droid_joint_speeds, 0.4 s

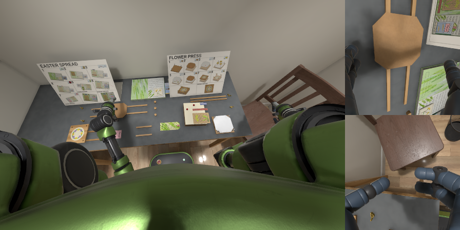R joints 70 4 119 43 -83 106, 327 -653 141, 24 -41 -88, -97 -13 -20, 34, tips 0 -26 130, 12 25 130, -12 24 130. L joints 23 -18 128 22 -47 148, 476 350 87, 44 14 -89, 90 -3 44, 126, tips 0 76 145, 12 -75 146, -12 -74 146. Torso joints 598. Base. Camera 91 -6 781, 41 -3 -91, -9 -100 0

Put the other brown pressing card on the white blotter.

[0.00, 0.00, 0.00, 0.00, 0.00, 0.00, 0.73, 0.000, 0.000, 0.000, 0.000, 0.000, 0.000, 0.000, 0.000, 0.000, -0.02, 0.37, -0.25, -0.20, -0.57, 0.26, 0.00, 0.000, 0.000, 0.000, 0.000, 0.000, 0.000, 0.000, 0.000, 0.000, 0.000, 0.000, 0.000, 0.000]
